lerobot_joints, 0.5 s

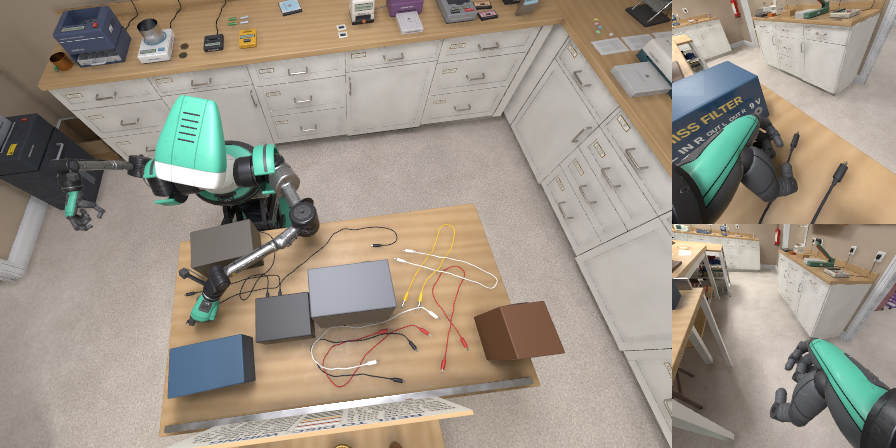R joints 144 143 -64 133 108 -96 38, 252 -455 132, 30 39 -87, 82 -58 2, 17, tips 17 24 106, 17 69 108, 6 44 75, -10 40 66, -22 39 60. L joints 120 29 -92 91 93 -49 52, 599 -76 44, -20 -43 -88, -93 38 3, 14, tips 17 -26 106, 17 -68 108, 7 -43 74, -9 -40 66, -22 -39 60. Torso joints 103. Base. Camera 835 443 1110, -43 0 -90, 11 99 -5
{"right_j1.pos": 143.7, "right_j2.pos": 142.9, "right_j3.pos": -63.9, "right_j4.pos": 133.1, "right_j5.pos": 108.2, "right_j6.pos": -96.4, "right_j7.pos": 37.7, "right_grip.pos": 18, "right_thumb_x.pos": 16.6, "right_thumb_y.pos": 24.1, "right_thumb_z.pos": 106.4, "right_index_x.pos": 17.2, "right_index_y.pos": 69.2, "right_index_z.pos": 108.0, "right_middle_x.pos": 6.3, "right_middle_y.pos": 43.9, "right_middle_z.pos": 74.7, "right_ring_x.pos": -9.7, "right_ring_y.pos": 40.1, "right_ring_z.pos": 65.7, "right_little_x.pos": -21.6, "right_little_y.pos": 39.5, "right_little_z.pos": 59.5, "left_j1.pos": 120.0, "left_j2.pos": 28.7, "left_j3.pos": -92.1, "left_j4.pos": 90.9, "left_j5.pos": 93.2, "left_j6.pos": -49.4, "left_j7.pos": 52.4, "left_grip.pos": 15, "left_thumb_x.pos": 16.9, "left_thumb_y.pos": -26.2, "left_thumb_z.pos": 106.4, "left_index_x.pos": 17.4, "left_index_y.pos": -67.7, "left_index_z.pos": 108.0, "left_middle_x.pos": 6.6, "left_middle_y.pos": -43.3, "left_middle_z.pos": 73.8, "left_ring_x.pos": -9.5, "left_ring_y.pos": -39.8, "left_ring_z.pos": 66.1, "left_little_x.pos": -21.6, "left_little_y.pos": -38.8, "left_little_z.pos": 60.0, "t1.pos": 103.2, "forward.pos": 0.0, "left.pos": 0.0, "turn_left.pos": 0.0}

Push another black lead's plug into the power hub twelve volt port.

{"right_j1.pos": 143.7, "right_j2.pos": 142.8, "right_j3.pos": -63.6, "right_j4.pos": 133.0, "right_j5.pos": 108.3, "right_j6.pos": -96.5, "right_j7.pos": 37.7, "right_grip.pos": 18, "right_thumb_x.pos": 16.6, "right_thumb_y.pos": 23.9, "right_thumb_z.pos": 106.8, "right_index_x.pos": 17.2, "right_index_y.pos": 69.3, "right_index_z.pos": 108.0, "right_middle_x.pos": 6.3, "right_middle_y.pos": 43.9, "right_middle_z.pos": 74.8, "right_ring_x.pos": -9.7, "right_ring_y.pos": 40.2, "right_ring_z.pos": 65.4, "right_little_x.pos": -21.5, "right_little_y.pos": 39.6, "right_little_z.pos": 59.3, "left_j1.pos": 123.0, "left_j2.pos": 27.2, "left_j3.pos": -95.3, "left_j4.pos": 91.7, "left_j5.pos": 88.0, "left_j6.pos": -48.8, "left_j7.pos": 63.4, "left_grip.pos": 15, "left_thumb_x.pos": 16.9, "left_thumb_y.pos": -25.7, "left_thumb_z.pos": 106.4, "left_index_x.pos": 17.5, "left_index_y.pos": -68.5, "left_index_z.pos": 108.1, "left_middle_x.pos": 6.6, "left_middle_y.pos": -43.3, "left_middle_z.pos": 73.9, "left_ring_x.pos": -9.5, "left_ring_y.pos": -39.5, "left_ring_z.pos": 66.2, "left_little_x.pos": -21.4, "left_little_y.pos": -38.8, "left_little_z.pos": 60.0, "t1.pos": 102.3, "forward.pos": 0.0, "left.pos": 0.0, "turn_left.pos": 0.0}
